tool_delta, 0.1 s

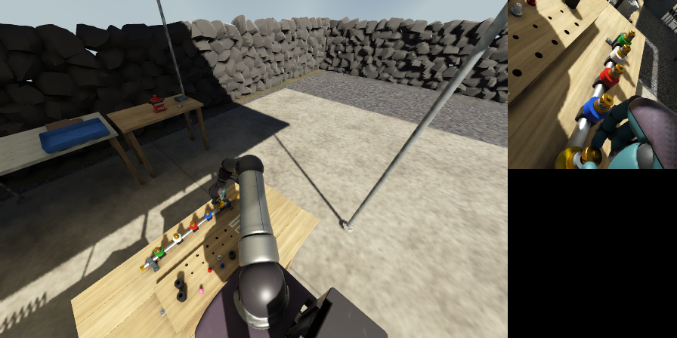R -203 824 611, 0 100 0, -67 0 -75, 7, tips 18 31 106, 18 62 108, 6 45 63, -10 42 56, -22 41 51. Base. Camera 887, 0 68 74, 100 0 0

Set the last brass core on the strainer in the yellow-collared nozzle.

R500499505500500500493t500505498i501492496m500500501r499500501l501499501 B500500500
